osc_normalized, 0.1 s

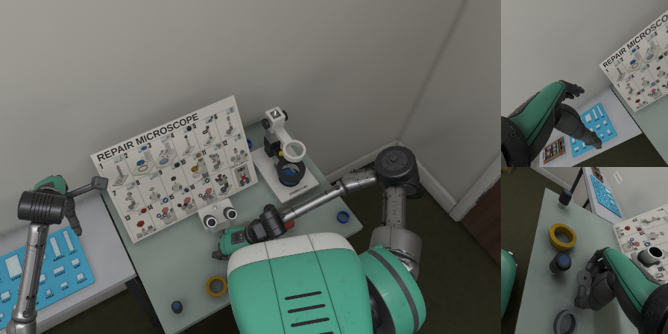R 390 -24 -5, 0 0 -100, 45 89 0, 20, tips 16 22 106, 17 69 107, 6 44 72, -10 40 65, -22 39 58. L 540 296 341, 0 0 -100, -100 0 0, 96, tips 15 12 123, 21 -106 124, 4 -106 125, -13 -107 122, -28 -104 102. Base. Camera -44 184 1229, 47 -27 -84, -48 -88 2

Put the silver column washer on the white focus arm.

[0.000, 0.000, 0.000, 0.000, 0.000, 0.000, 0.68, 0.000, 0.000, 0.000, 0.000, 0.000, 0.000, 0.000, 0.000, -0.011, 0.000, 0.003, -0.008, 0.000, 0.000, 0.000, 0.000, 0.000, 0.000, 0.000, 0.000, 0.000, -1.00, 0.000, 0.000, 0.000, 0.000, 0.000, 0.000, 0.000, 0.000, 0.000, 0.000, 0.000, 0.000, 0.000, 0.000, 0.000, 0.000, 0.000, 0.000]
